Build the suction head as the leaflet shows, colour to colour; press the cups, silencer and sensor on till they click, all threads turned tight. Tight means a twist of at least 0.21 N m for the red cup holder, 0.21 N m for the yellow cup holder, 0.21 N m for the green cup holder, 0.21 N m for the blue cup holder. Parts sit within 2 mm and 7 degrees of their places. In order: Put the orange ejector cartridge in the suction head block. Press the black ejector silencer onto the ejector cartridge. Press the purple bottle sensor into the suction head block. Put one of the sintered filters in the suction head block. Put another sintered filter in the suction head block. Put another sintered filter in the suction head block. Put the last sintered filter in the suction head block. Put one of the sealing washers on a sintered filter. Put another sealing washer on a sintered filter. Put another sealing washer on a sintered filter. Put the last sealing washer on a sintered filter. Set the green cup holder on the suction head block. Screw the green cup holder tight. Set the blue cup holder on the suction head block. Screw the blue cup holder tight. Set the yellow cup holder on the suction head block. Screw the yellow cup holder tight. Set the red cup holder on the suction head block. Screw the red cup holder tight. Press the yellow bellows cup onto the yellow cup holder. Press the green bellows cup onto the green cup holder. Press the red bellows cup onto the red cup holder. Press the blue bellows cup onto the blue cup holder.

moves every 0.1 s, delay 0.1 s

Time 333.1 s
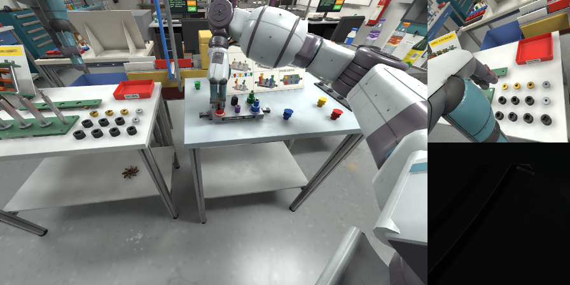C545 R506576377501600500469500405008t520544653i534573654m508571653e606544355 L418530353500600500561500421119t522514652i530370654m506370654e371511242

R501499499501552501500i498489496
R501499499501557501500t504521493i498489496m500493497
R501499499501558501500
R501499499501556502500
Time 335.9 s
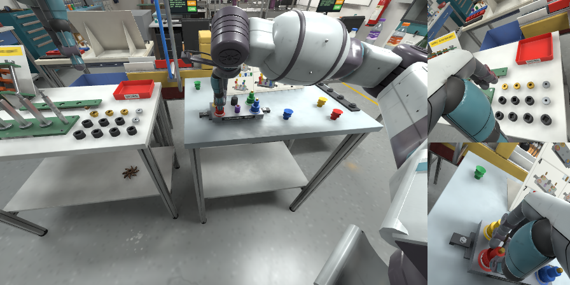C545 R507576376501600500504500600012t519541653i534574655m509573654e620540348 L418530353500600500561500421119t522514652i530370654m506370654e371511242

R501500500500463500500t501495500i500505500m500507500
R502499500499455500500t502495500m500507500
R502499500499452501500t502498500m500503500
R501500501499453502500
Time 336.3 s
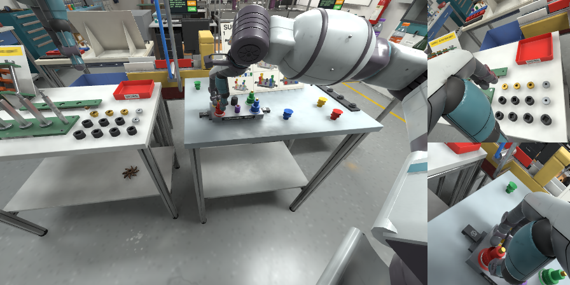C545 R507576376502600500450501587023t521536653i534579655m509580654e632538338 L418530353500600500561500421119t522514652i530370654m506370654e370511242

R501500502500455502500i499501500m500499501
R501500502499457502500
R501499502499458501500
R500499502499458501500
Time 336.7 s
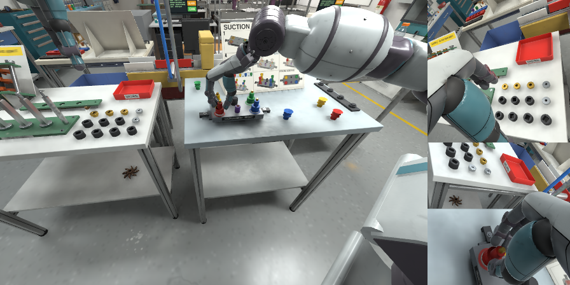C545 R507576376502600501410501543023t521536653i533579655m509580655e638537333 L418530353500600500561500421119t522514652i530370654m506370654e370511242

R499500501499457501500e491501510
R499500501498456500500
R499499501499455500500
R499501501498451500500
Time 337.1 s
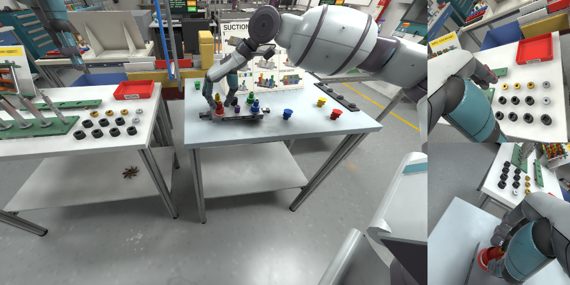C545 R507576377501600501401501484023t521536653i533579655m509579655e632539338 L418530353500600500561500421119t522514652i530370654m506370654e370511242

R499501501499446499500e458508532
R499500501499443499500
R498499501499443499500
R498500500498447498500e447507530
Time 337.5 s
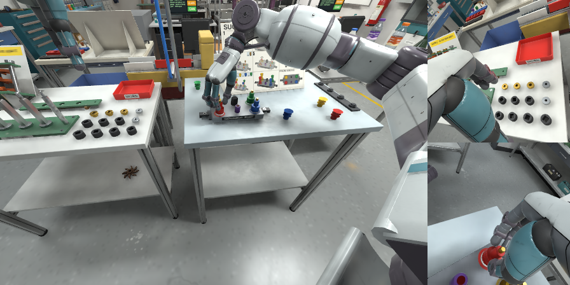C545 R507575377499600501438500421023t521536653i533579655m509579655e616542350 L418530353500600500561500421119t522514652i530370654m506370654e371511242

R498500500499452498500
R499499500500467498500
R500500499500484498500
R500499500
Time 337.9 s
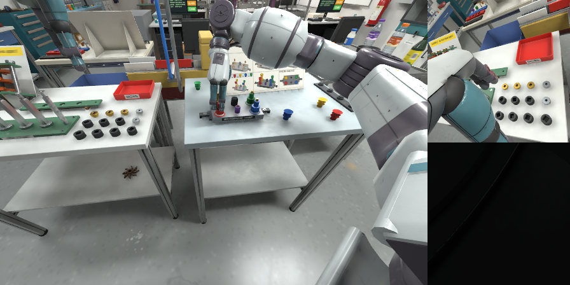C545 R506576377499600500481500402023t521536653i533580655m509579655e603544356 L418530353500600500561500421119t522514652i530370654m506370654e371511242

hold
hold
Rt500502500i500497500m500496500
Rt500504500i500495500m500494500
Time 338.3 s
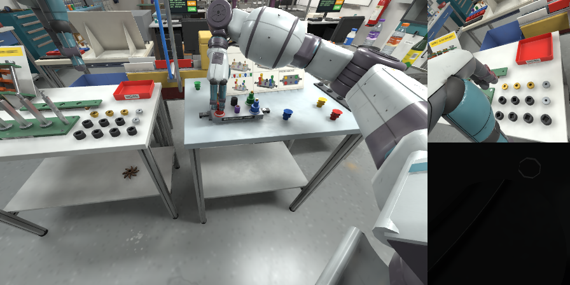C545 R506576377500600500481500402022t521537653i533579655m509579655e602544357 L418530353500600500561500421119t522514652i530370654m506370654e370511242

Rt500504500i500495500
Rt500504500i500494499m500495499
Rt500504501i500495500
Rt500504500i500499500
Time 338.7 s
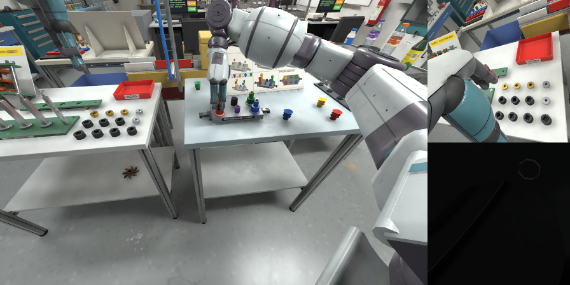C545 R506576377500600500481500402012t521541653i534574655m509573654e602544357 L418530353500600500561500421119t522514652i530370654m506370654e370511242

Rt501508497i499496498m500496498
Rt502518493i498491496m499492496
R501501500500507500500
R501500499500524500500t501514495
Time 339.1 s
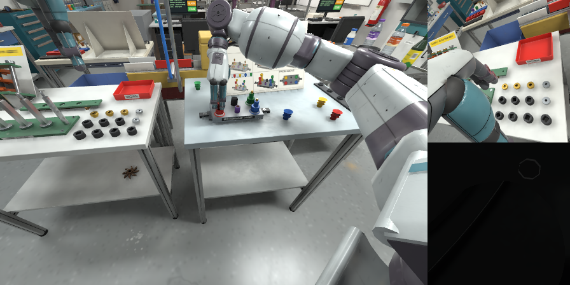C545 R506576377500600500479500402008t521543652i533573654m508570653e603544356 L418530353500600500561500421119t522514652i530370654m506370654e371511242

R501500499500541500500t502516495i499490497e537495482
R501500499501552500500t503520493i498489496m500493497
R501500499501557501500t504524492i498488496m500492497
R501500499501558502500t504524491
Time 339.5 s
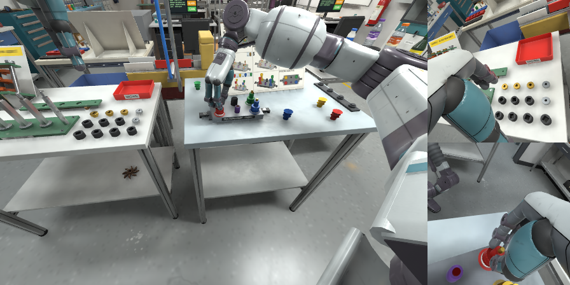C545 R506576377502600500424502435007t520543652i534572654m508570653e619542348 L418530353500600500561500421119t522514652i530370654m506370654e370511242

R501500499501556502500t504523491
R501500499500552502500t504522492i498489496
R501500498500548502500t504520493m500492497
R500500498501545502500i498490496m500493497
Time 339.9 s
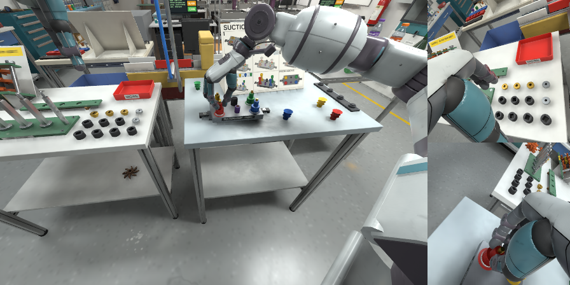C545 R507576377502600499400502502007t520543652i534572654m509570653e634539336 L418530353500600500561500421119t522514652i530370654m506370654e370511242

R500500498501544501500t504519494
R500500498501543501500t504518494i498491497m499494497
R499500498501543501500t504517494
R499500498501543500500
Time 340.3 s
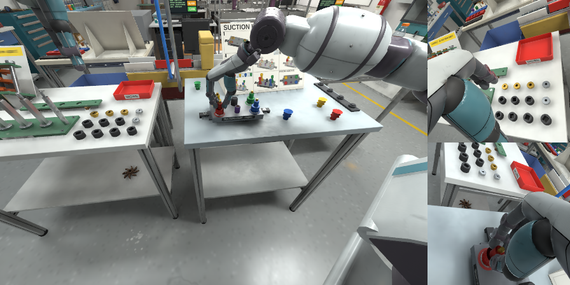C545 R507576376501600500418501557007t520544652i534572654m508570653e638537333 L418530353500600500561500421119t522514652i530370654m506370654e370511242

R499500499501545500500e485501515
R498500499501547500500
R498500499501550500500
R498500500501550499500e456506535
